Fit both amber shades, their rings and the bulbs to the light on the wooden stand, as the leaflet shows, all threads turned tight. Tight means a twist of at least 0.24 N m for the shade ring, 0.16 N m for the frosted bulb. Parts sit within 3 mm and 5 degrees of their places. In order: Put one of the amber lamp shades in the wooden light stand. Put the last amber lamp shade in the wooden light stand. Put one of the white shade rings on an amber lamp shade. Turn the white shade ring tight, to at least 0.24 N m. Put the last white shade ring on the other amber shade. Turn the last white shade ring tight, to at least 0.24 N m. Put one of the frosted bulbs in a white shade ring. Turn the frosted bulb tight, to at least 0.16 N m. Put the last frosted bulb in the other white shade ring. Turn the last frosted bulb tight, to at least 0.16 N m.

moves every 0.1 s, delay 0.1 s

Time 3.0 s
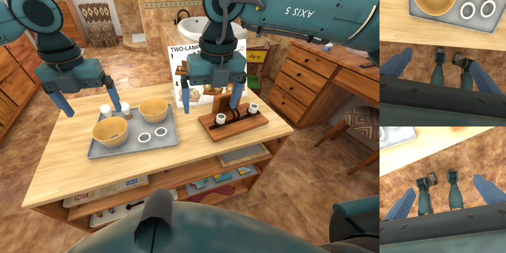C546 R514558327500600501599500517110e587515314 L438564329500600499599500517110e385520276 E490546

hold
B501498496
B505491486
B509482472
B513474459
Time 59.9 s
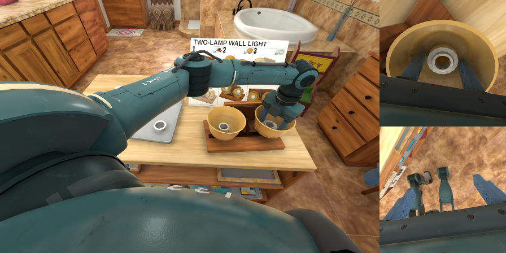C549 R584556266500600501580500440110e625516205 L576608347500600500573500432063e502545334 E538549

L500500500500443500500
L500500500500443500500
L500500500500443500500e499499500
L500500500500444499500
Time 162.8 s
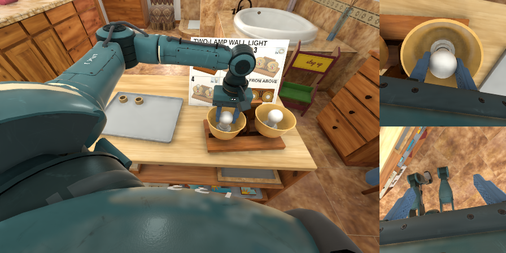C549 R584555266500600501580500440110e625516205 L532597344499600500400499507046e458535349 E538549

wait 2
L500500500500504500490
L500500500500509500500
L500500500500508500500
hold
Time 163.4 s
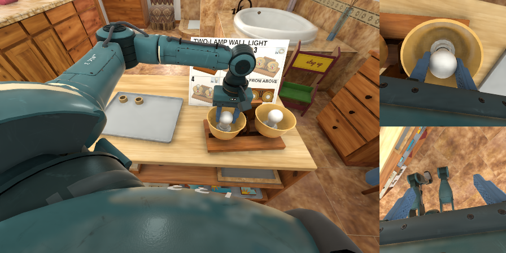C549 R584555266500600501580500440110e625516205 L532597344499600500401499514045e458535349 E538549

hold
hold
hold
L500500500500501500517
hold
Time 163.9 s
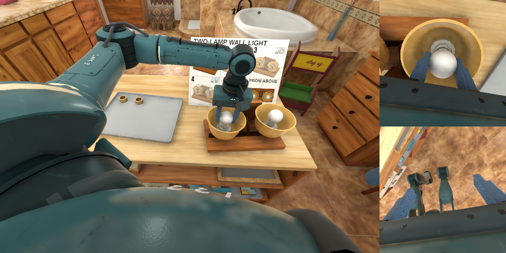C549 R584555266500600501580500440110e625516205 L532597344499600500401499515049e458535349 E538549

hold
hold
L500495499
L500486498
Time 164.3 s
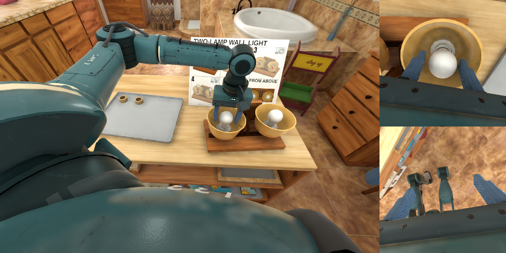C549 R584555266500600501580500440110e625516205 L532596344499600500401499516062e458535349 E538549

L500476494500500500503
L499469488
L498466480500500500537e502482499
L498465475e501481499
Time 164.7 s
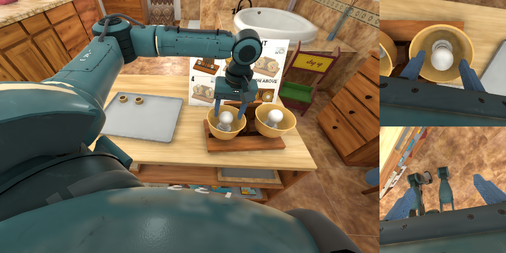C549 R584555266500600500580500440110e625516205 L532585340499600500401499516074e458530349 E538549

L498467474500500500536e505483498
L499472476e506486498
L499479480
L499483484
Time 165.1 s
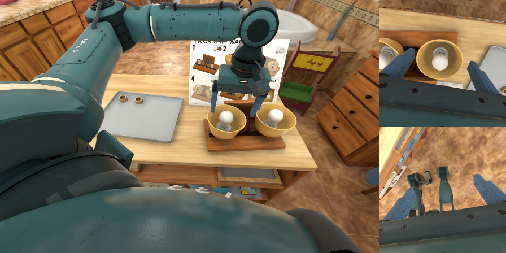C549 R584555266500600501580500440110e625516205 L531571329500600500401500515110e459523348 E538549

L499490489
hold
L500499499
hold
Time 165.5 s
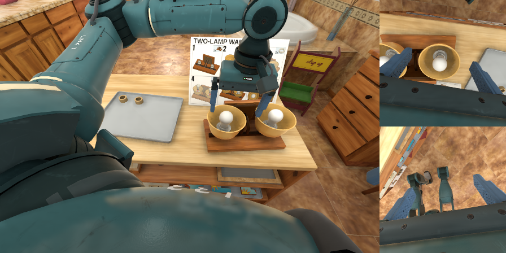C549 R584555266500600501580500440110e625516205 L531569327499600500401499515110e460522348 E538549

hold
hold
hold
hold
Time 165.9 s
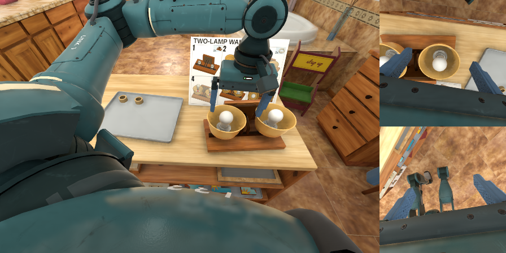C549 R584555266500600501580500440110e625516205 L531569327499600500401499516110e460522348 E538549

hold
hold
hold
hold
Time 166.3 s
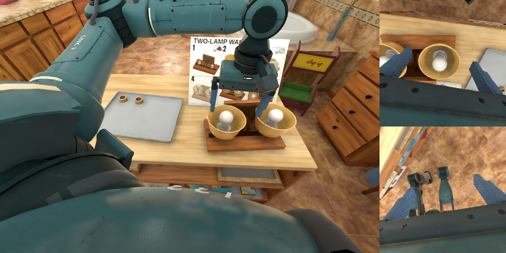C549 R584555266500600501580500440110e625516205 L531569327499600500401499516110e460522348 E538549

done
